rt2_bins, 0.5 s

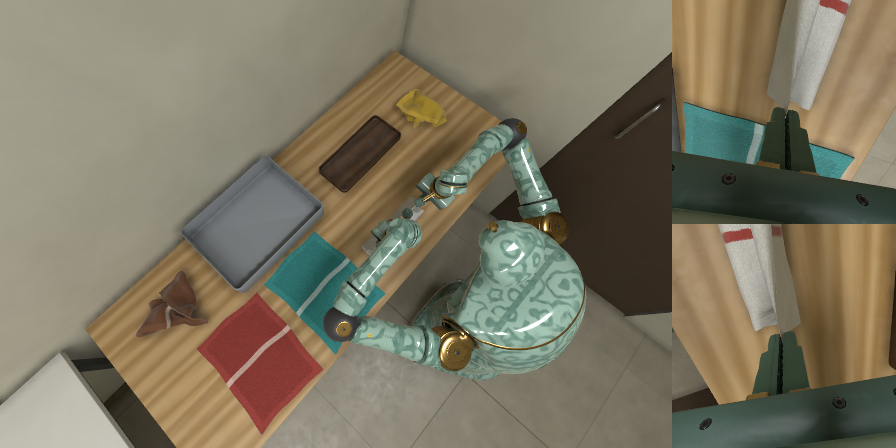R 504 -90 128, 25 0 -97, 97 2 25, 2. L 503 124 126, 25 1 -97, -97 -1 -25, 2. Base. Camera 379 428 1180, 25 -22 -94, -72 -70 -2

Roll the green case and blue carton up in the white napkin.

0 94 128 100 130 116 128 249 94 128 99 128 115 128 251 128 128 128
